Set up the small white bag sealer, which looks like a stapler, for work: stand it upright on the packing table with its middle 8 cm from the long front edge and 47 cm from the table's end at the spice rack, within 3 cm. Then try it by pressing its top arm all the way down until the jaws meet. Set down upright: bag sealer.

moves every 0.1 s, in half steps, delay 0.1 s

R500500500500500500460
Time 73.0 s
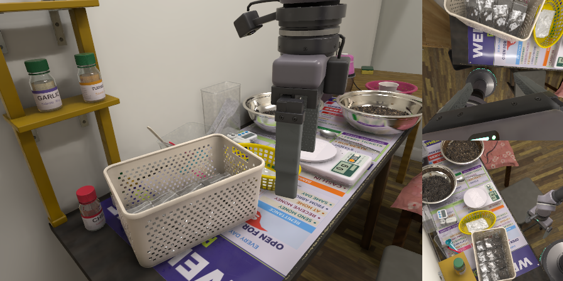C526 R527553331500600500547500588110e544421286

R500500510500500500460
R500500528500500500460
R499500552
R497498576504502502461
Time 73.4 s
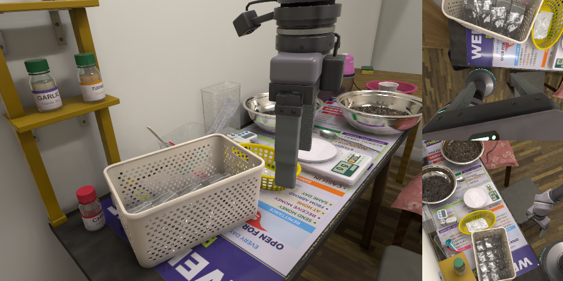C526 R526553337500600500547500588072e543423290

R496498594508506506500
R496498602512510512500
R494496608514512514500
R494496610516514514500
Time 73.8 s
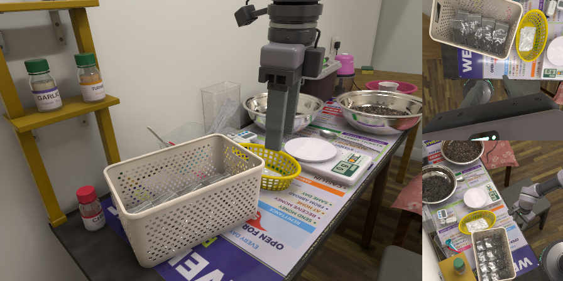C526 R525552359493600506552499585054e545429299

R494496610518514516500
R494496610520516518500
R494496610520516518500
R494494610520516518500
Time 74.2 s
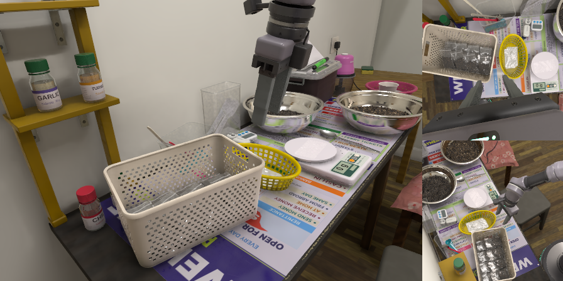C526 R524551383482596519562496578054e547436309

R494494612522516518500
R494494612522516518500
R496494612520516520500
R496494612520516520500
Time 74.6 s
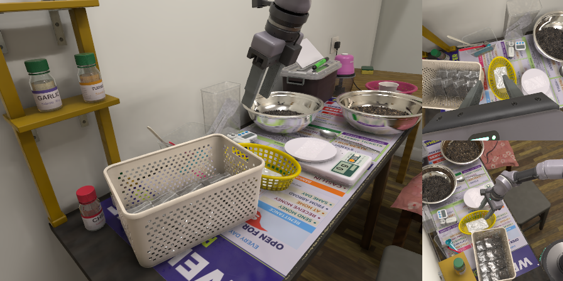C526 R523550408472590534572496569054e550446318

R496492612522516518500
R494492610522516518500
R494492606520516518500
R496492602518516516500
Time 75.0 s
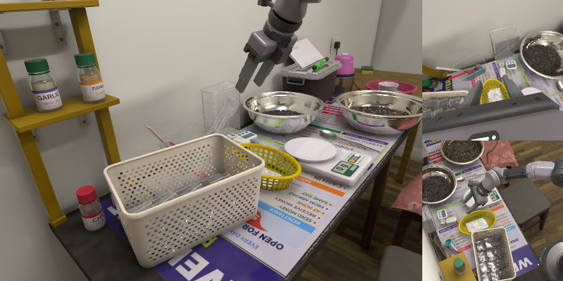C526 R522549432466580549580497560054e551460327

R497494584518514516500
R497494562516512514500
R499494538512510510500
hold
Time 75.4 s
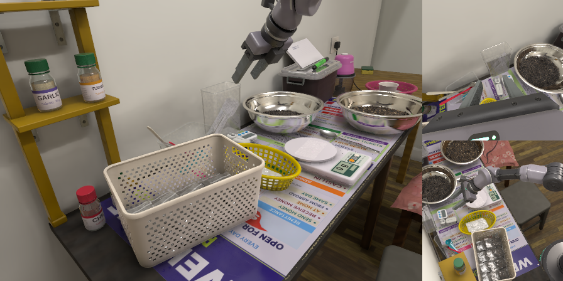C526 R521548445463572559585500553054e552471331

hold
hold
hold
R498504502
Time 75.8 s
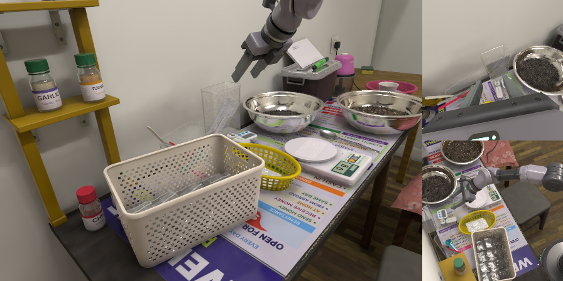C526 R521548446463571560585500552054e552470331

R498514500e500514500
R500526500e500526498
R500536500e500536500
R500546500e500542500
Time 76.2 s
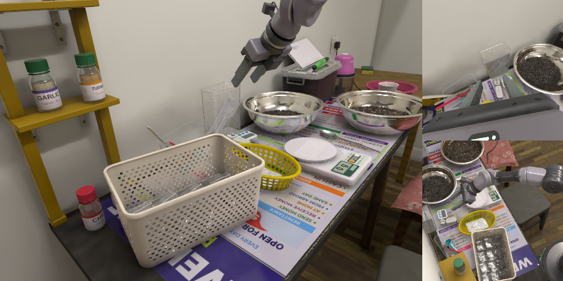C526 R521554446463571560585500552054e552476331

R500550500e500544502
R500540500e500538500
R500536500e500536500
R500538500e500538500
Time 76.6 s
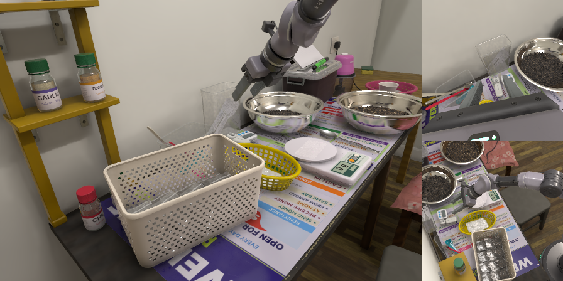C526 R521563446463571560585500552054e552485331

R500536502e500536500
R500534500e500534500
R500532500e500534498
R500536500e500536498
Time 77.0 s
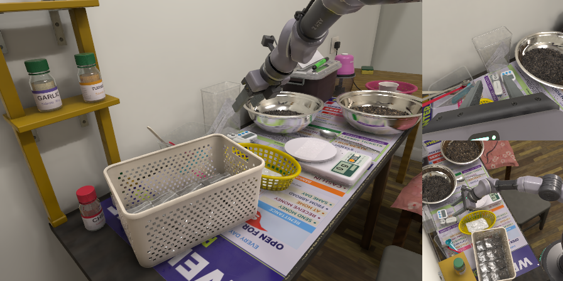C526 R521571446463571560585500552054e552493331

R500538500e500536500
R500536500e500534500
R500530500e500532498
R500534500e500536498
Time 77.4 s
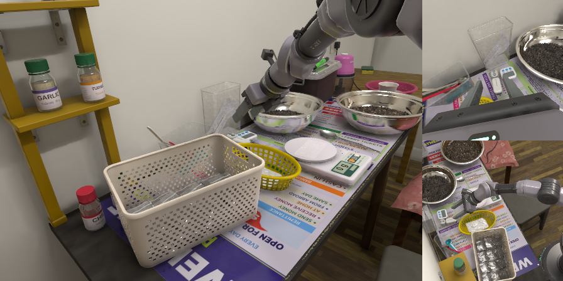C526 R521579446463571560585500552054e552501331

R500540500e500538500
R500534500e500534500
R500520500e500526496
R500508500
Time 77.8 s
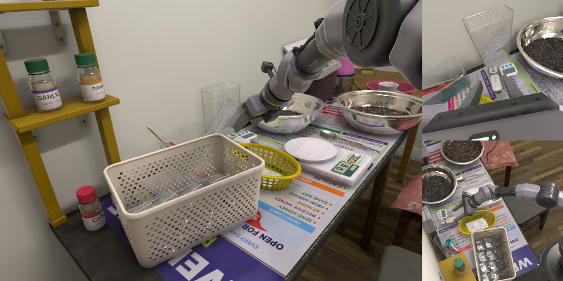C526 R521586446463571560585500552054e552509331

R500502500
hold
hold
hold
R496508506504500502500
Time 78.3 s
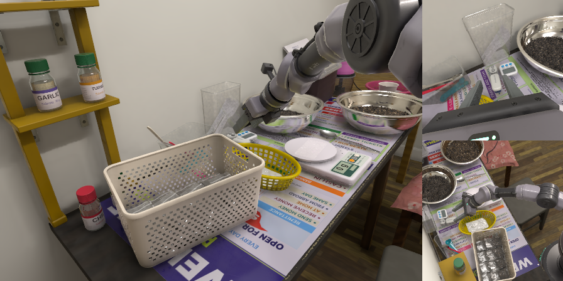C526 R521586446463571560585500552054e552509331

R494514516508500504500
R494522522508500504500
R492526526508500506500
R490532528510500506500
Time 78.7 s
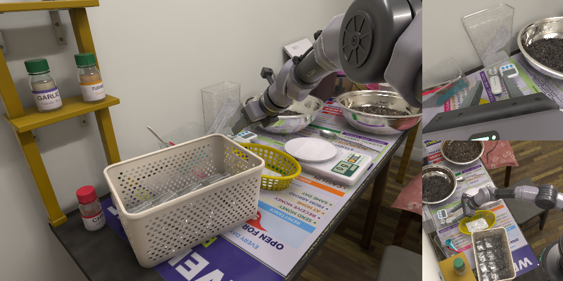C526 R520590450461567563585500552054e552516333

R490538528510500504500
R490538522
R492534516502500502500
R494526510
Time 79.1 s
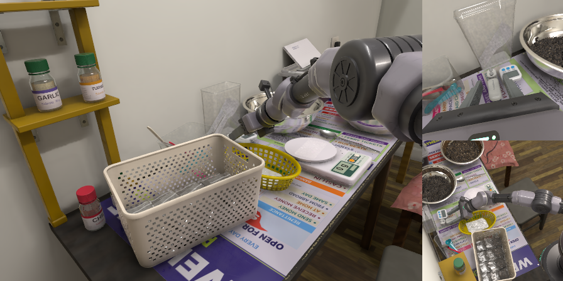C526 R518598455459563566585500552054e551529335

R498520508
R498512504
hold
hold
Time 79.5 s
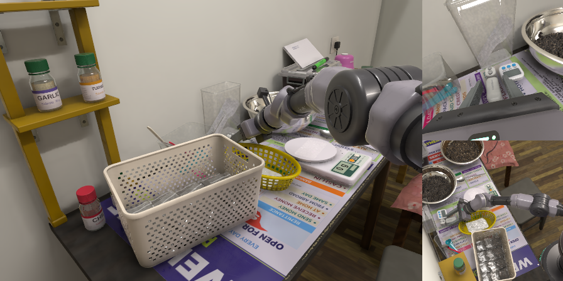C526 R517602456459563566585500552054e551533335

R500500500500500500472
hold
hold
hold
hold
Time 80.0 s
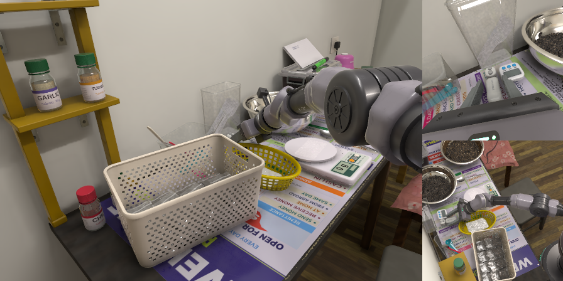C526 R517602456459563566585500552032e551533335

hold
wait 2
R502484498
R502466496500498500500
R502446492500488500500
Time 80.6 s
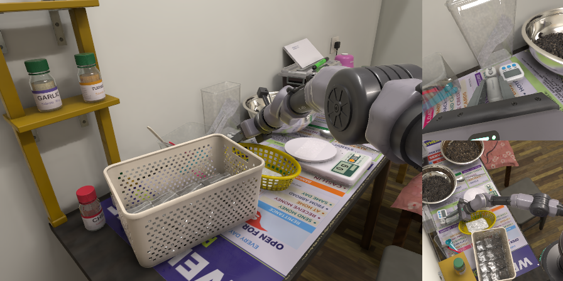C526 R517599456459563566585500552032e551529335

R504430486500478500500
R510418476500474500500
R517414464500472500500
R529432445500468500500
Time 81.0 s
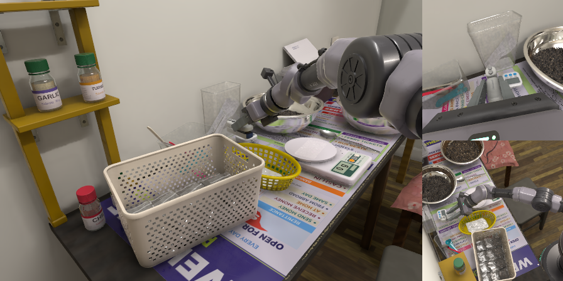C526 R519583452449562559576499565032e556518334

R541458427498466500500
R549478417498466500500
R552494411498464500500
R552498409498462500500
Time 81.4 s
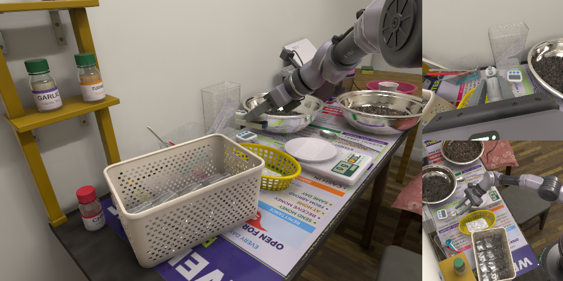C526 R528575436437563546558499581032e566504329

R554500409498462500500
R554500409498462500500
R554502409498462500500
R556500411498464500500
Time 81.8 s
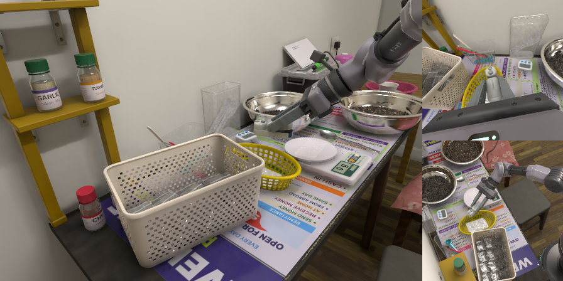C526 R540575416427563527534498594032e575500325

R556502409496464500500
R556506409496464500500
R552514413498466500500
R541540427498468500500
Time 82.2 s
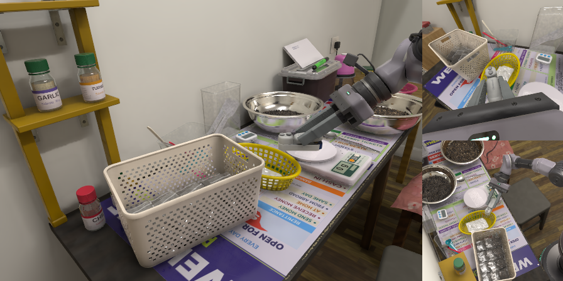C526 R552576396423563507509499600032e583498323

R529566445498468500500
R513580470498472500500
R500576490500480500500
R496560500500490500500
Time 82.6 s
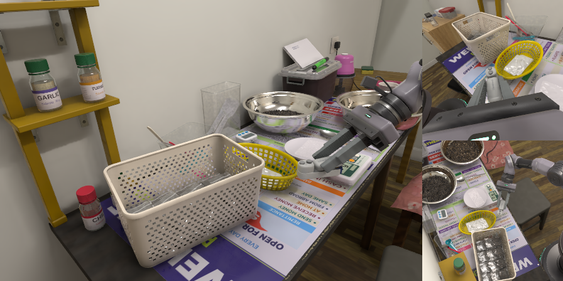C526 R557590386423563490487500599032e585512327

R496542502
R498522502
hold
hold
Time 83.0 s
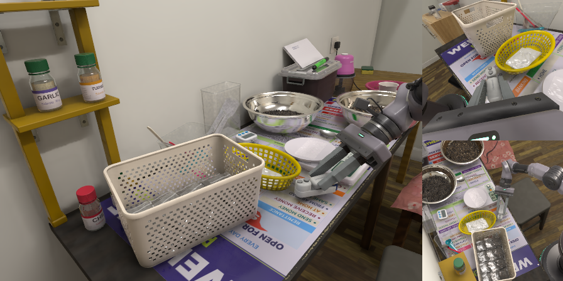C526 R556598386423563488484500599032e585517329

hold
R500508498
R500516498
R498516500
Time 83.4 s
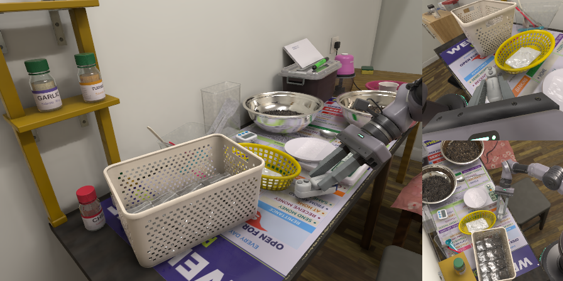C526 R556599386423563488484500599032e586518329

R498514500500498500514
hold
hold
hold
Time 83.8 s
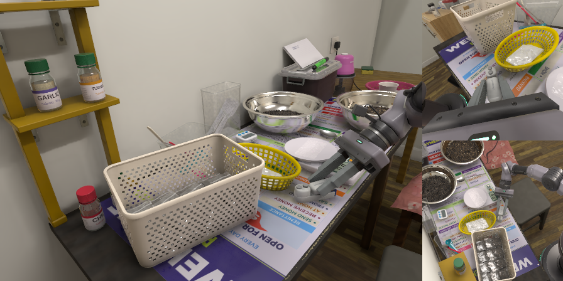C526 R556601386423563487483500599044e585520329

hold
hold
R512486502
R524472504500502498500
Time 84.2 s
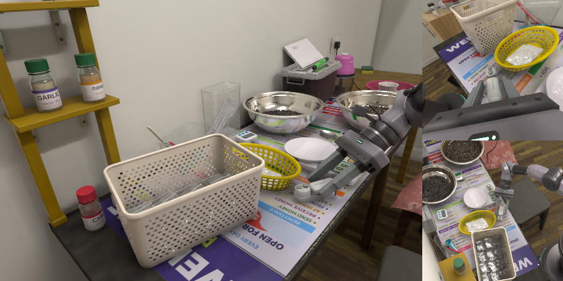C526 R557600386423563487483500599046e586519329

R528468504
R526470504
R516482502
hold
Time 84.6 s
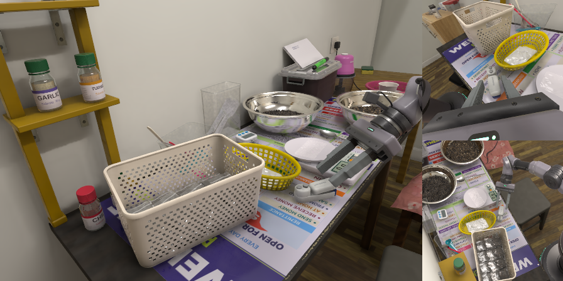C526 R562594387424564488484500599046e588517328

hold
R500500500500500500460
R500500500500500500460
R500500500500500500460
R500502500500500500460
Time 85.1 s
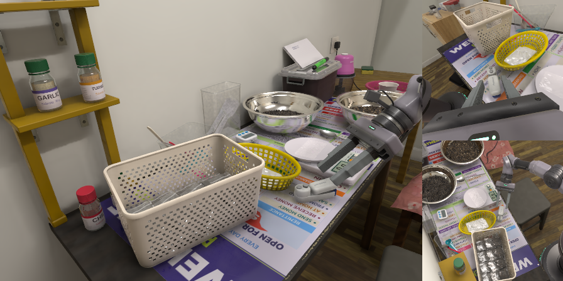C526 R562594387424563488484500599029e588517328

hold
hold
hold
R500508500
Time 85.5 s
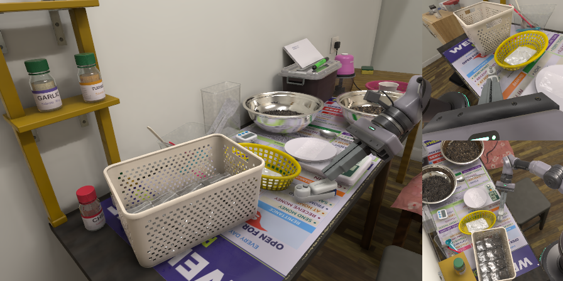C526 R562594387424564488484500599002e588518328

R500516500
R500520502
R500520502
R500524500
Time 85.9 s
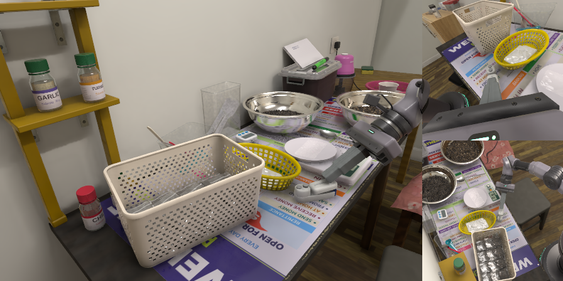C526 R562597387423563488484500599000e588520328

R502528500
hold
hold
R500524500
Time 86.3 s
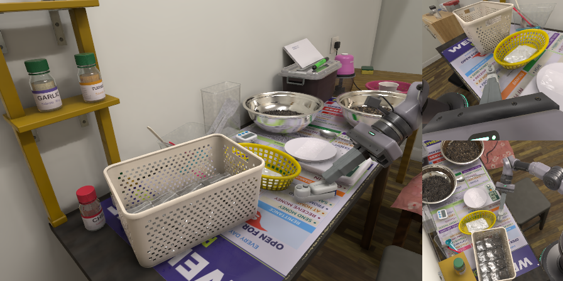C526 R562597387422562488485499599000e589521329

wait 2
R500530498
R500536498
R500536500
hold
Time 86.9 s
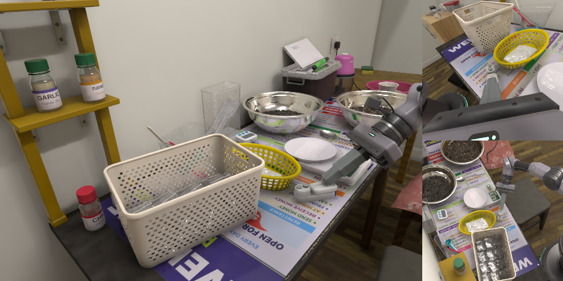C526 R562598387422562489485499599000e589523329

hold
R498534498
R498538498
hold
hold
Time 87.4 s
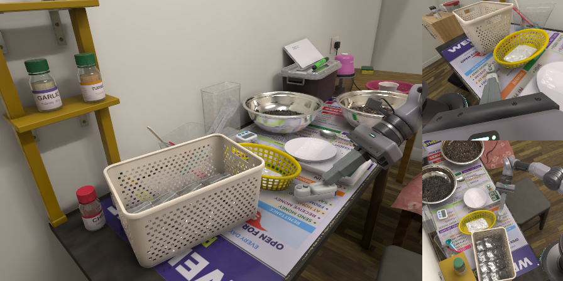C526 R562598387422561489485499599000e589523329

R498522500
R498500500498498494540
R502474500500500494540
R510448500500500494540
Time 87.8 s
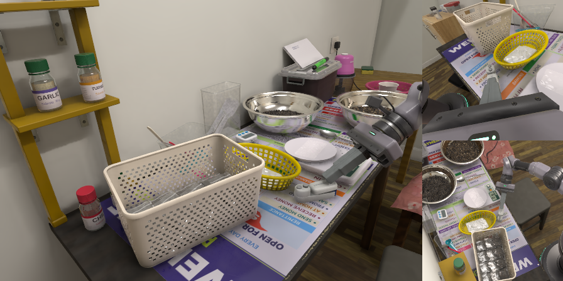C526 R562596387422562488484500599000e589519328

R522426502500500498540
R530430505500500500540
R528446504500498500540
R520462502500498500540
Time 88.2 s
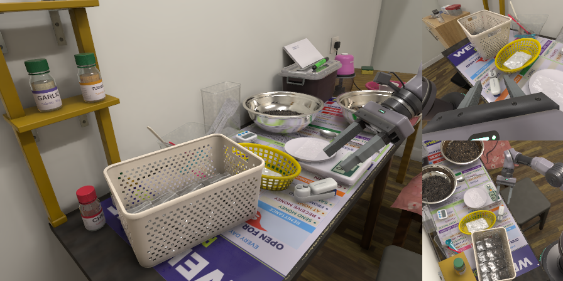C526 R567581388423563489485499599079e590514326

R512480502498500500522
hold
hold
hold
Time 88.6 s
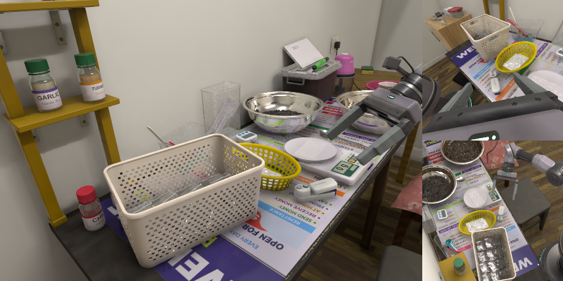C526 R569578389424563488485500599110e591514326

hold
hold
hold
hold
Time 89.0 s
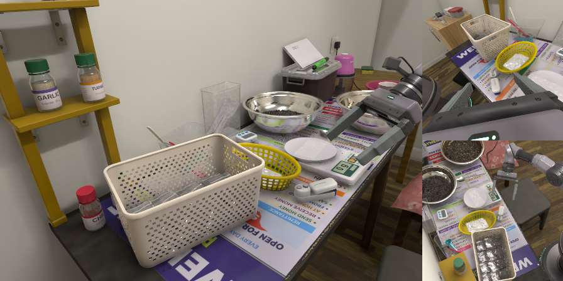C526 R569578389424563488485500599110e591514326

hold
hold
hold
hold
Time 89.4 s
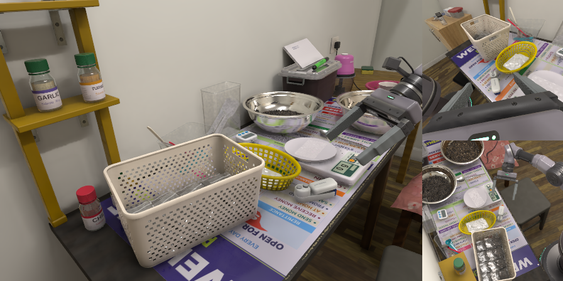C526 R569578389424563488485500599110e591514326

done
